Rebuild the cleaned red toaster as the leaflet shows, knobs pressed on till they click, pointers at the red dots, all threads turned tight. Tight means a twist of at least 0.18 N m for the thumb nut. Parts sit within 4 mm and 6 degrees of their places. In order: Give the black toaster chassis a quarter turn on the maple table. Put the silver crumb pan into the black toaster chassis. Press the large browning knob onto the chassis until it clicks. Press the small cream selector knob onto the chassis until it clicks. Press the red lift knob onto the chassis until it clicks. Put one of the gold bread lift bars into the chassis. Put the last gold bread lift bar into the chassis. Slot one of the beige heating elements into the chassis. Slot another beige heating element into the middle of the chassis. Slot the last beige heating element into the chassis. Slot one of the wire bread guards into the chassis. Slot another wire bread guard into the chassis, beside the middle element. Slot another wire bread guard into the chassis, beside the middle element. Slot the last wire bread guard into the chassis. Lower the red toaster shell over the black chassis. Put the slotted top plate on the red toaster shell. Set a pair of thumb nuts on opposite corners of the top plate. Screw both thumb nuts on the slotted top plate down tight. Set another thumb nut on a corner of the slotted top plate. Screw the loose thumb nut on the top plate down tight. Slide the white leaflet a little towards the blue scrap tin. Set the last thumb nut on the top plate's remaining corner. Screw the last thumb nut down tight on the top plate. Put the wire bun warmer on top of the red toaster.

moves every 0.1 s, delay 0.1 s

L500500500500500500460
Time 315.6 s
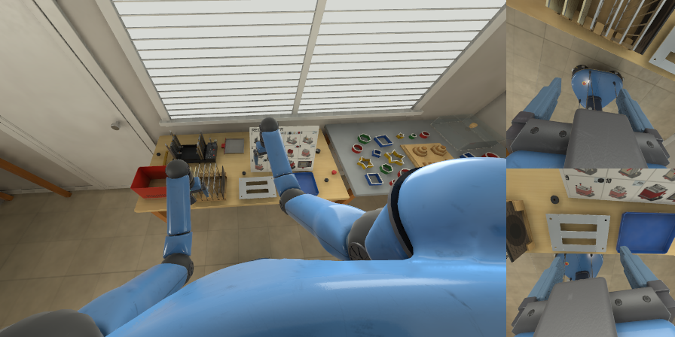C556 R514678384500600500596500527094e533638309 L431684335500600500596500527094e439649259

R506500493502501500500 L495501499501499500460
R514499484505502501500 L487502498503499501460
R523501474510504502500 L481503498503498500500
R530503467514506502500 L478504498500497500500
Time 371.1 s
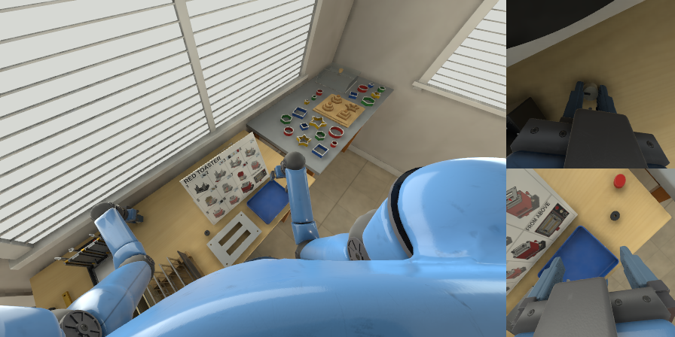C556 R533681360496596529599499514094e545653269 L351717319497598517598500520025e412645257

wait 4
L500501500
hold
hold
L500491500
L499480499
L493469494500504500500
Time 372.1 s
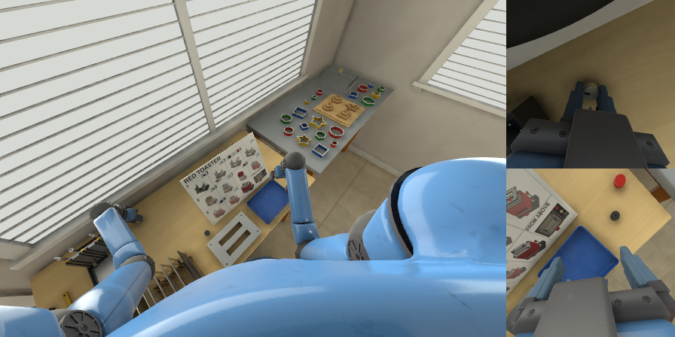C556 R534681360496596529599499514094e545653269 L351713319496598517598500520025e413645256

L486462488499509500500
L481460485499513500500
L480462485499516500500
L480467485499517500500
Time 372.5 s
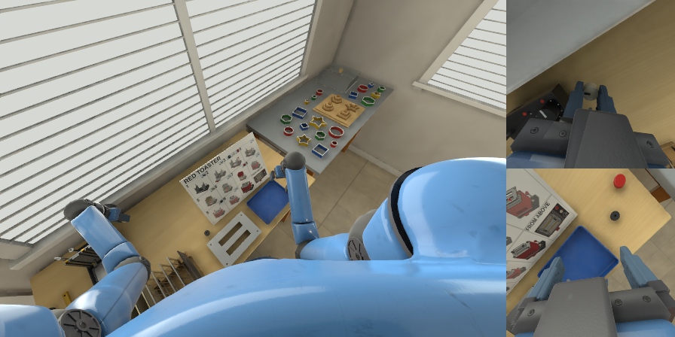C556 R533681360496596529599500514094e545653269 L343696313499599517600500502025e408643256

L480473484499517500500
L481478484499517500500
L483483484499517500500
L484488483499517500500
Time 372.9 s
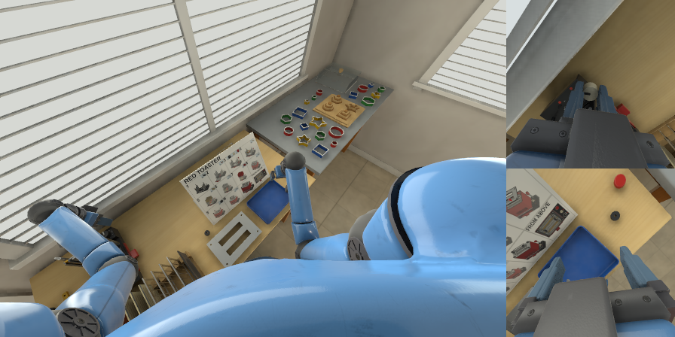C556 R533681360496596529599499514094e545653269 L335686306504599515597500475025e400640256

L485493483500517500500
L485498483500518499500
L486503483500518499500
L487509482501517500500
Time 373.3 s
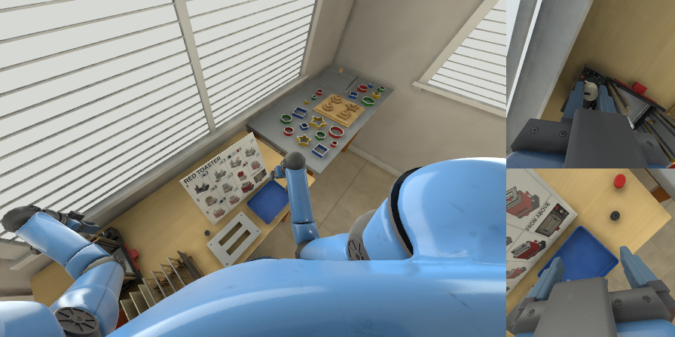C556 R533681360496596529599499514094e545653269 L328685297509599513585499447025e394636254

L487515481501516500500
L488520482500515500500
L489522485501513501500
L492519489501508500500
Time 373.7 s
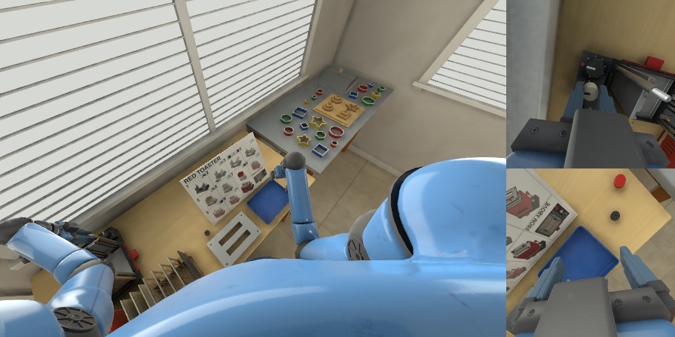C556 R533681360496596529599499514094e545653269 L323693290512598513573500431025e390634252

L495514493500503500500
L497507497
hold
hold
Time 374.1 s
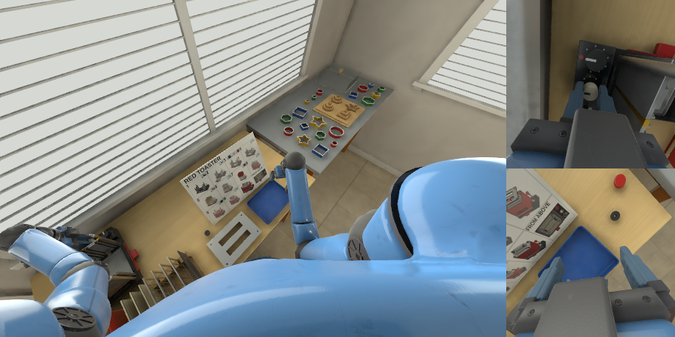C556 R533681360496596529599499514094e545653269 L321697288512598512571500429025e388633252

hold
hold
L501503500
L501506500
L500508500
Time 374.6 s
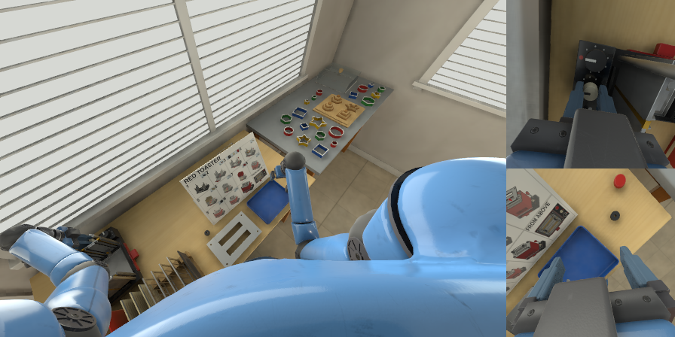C556 R533681360496596529599499514094e545653269 L322699289512598512571500429025e388633252

L500508500
L500507499
L500507499
L500507500
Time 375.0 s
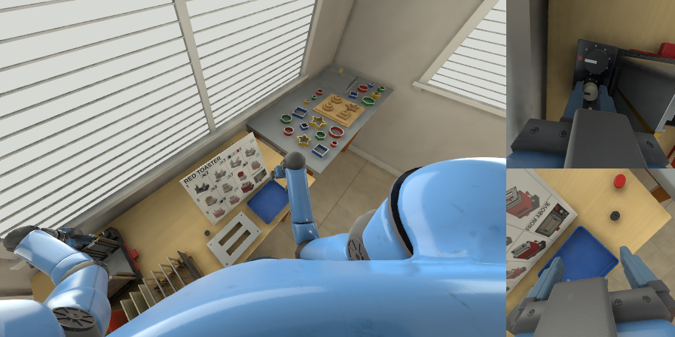C556 R533681360496596529599499514094e545653269 L321702288512598512571500429025e388633252

L500507500
L501510500
L501512500
L501512500
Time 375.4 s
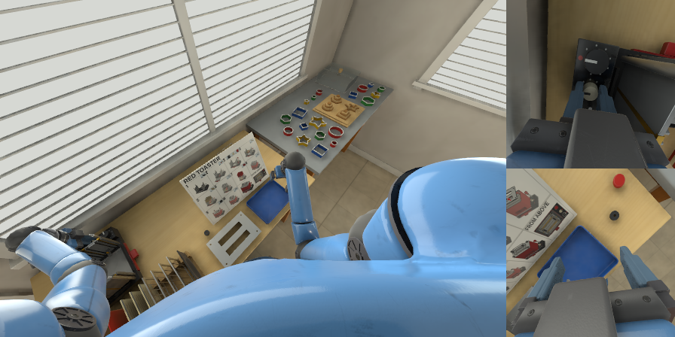C556 R533681361496596529599500514094e543653269 L320702289512598513571501429025e386632253

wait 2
L501508500
L501504500
L501501500
L501498500
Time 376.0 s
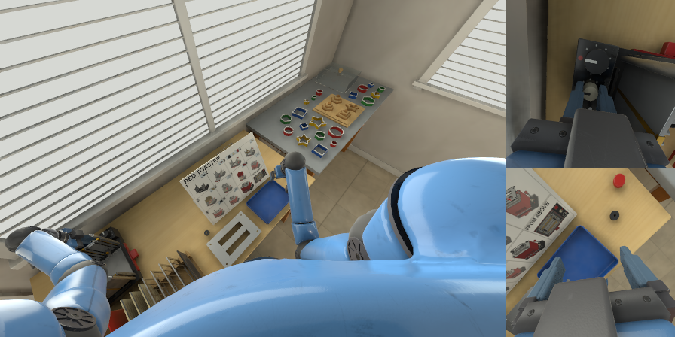C556 R533681360496596529599499514094e545653269 L321702288512598513571500429025e388633252

hold
hold
L501498500500500500510
L501498500500500500509
hold
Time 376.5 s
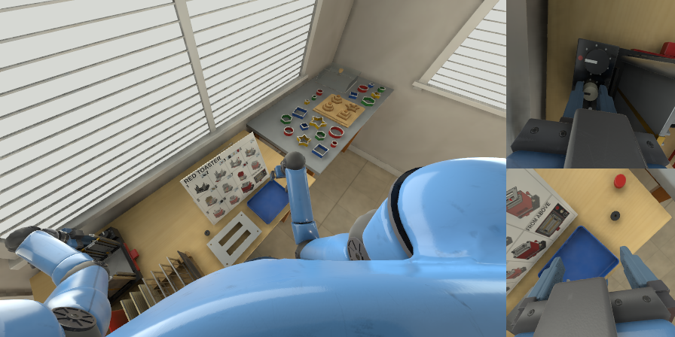C556 R534681360496596529599499514094e545653269 L322702288512599513571501429025e388633252

hold
R501500502500500500460 L500497500
R505502511500501500460 L500487500
R510504523501502500460 L501475501
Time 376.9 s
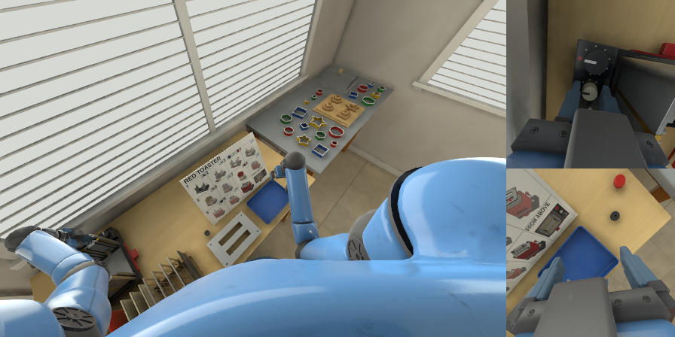C556 R534682363496596529599499514086e545653271 L321699289512599513571501429034e388633252

R514508534501503500464 L506467508
R517513541501505500500 L512463518
R518518543502506500500 L519468529501498502500
R518520543502506500500 L525476535501496505500
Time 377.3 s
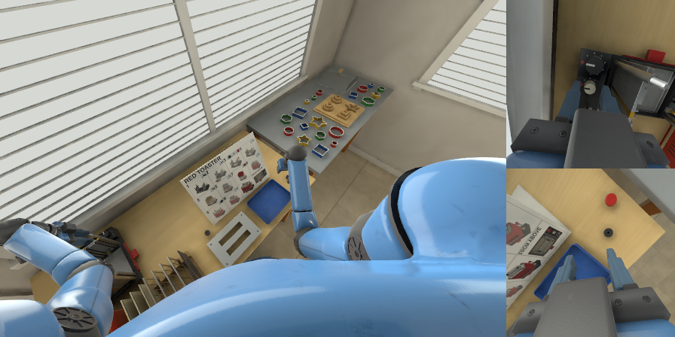C556 R540686377498595531600499508050e545651284 L325686294511599513571502430034e392635254

R517522541502506500500 L534485533502494507500
R517523539503505500500 L541491528503494508500
R516523534502504501500 L547496519503494507500
R515520528502504501500 L550498510503494506500
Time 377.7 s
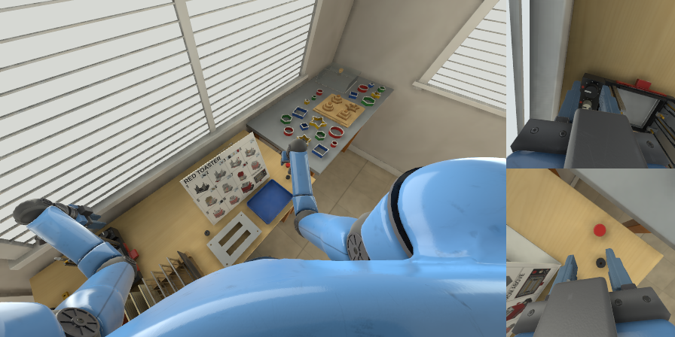C556 R549698396500594533600500500050e547646297 L344679308497598517577513437034e408644254

R511515520 L551501503503495506500
R508509512 L550502499503495506500
R504504506 L547503496503495505500
L541503495502496505500
